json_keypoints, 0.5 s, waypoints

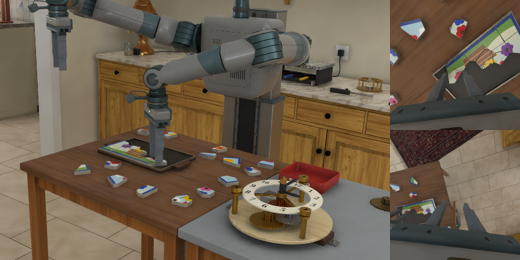R 618 -401 283, 0 0 -100, -46 -89 0, 53. L 597 -1 34, 0 0 -100, -59 -81 0, 48. Base. Camera 1874 923 607, -82 -50 -29, -53 85 4
{"right": {"points": [618.2, -400.8, 403.0, 634.8, -368.0, 283.1, 601.3, -433.3, 283.0]}, "left": {"points": [596.8, -1.0, 154.3, 576.6, -28.4, 34.3, 616.6, 26.3, 34.2]}, "base": [0.0, 0.0, 0.000]}

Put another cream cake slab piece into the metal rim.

{"right": {"points": [618.0, -401.0, 403.0, 634.6, -368.2, 283.0, 601.1, -433.5, 283.0]}, "left": {"points": [504.3, -87.8, 179.0, 493.6, -121.4, 59.0, 514.7, -54.0, 59.0]}, "base": [-0.1, 0.0, 0.000]}
